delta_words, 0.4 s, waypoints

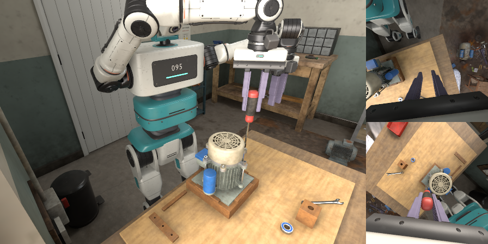R 199 263 558, 0 100 0, -97 0 22, 29. L 352 327 738, 0 100 0, 83 0 56, 30. Base. Camera 597, -1 49 87, 100 2 0

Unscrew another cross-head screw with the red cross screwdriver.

R right 1 down 5 near 1 cw 3 close 28 L left 1 up 1 near 1 tipaway 0 B500500500
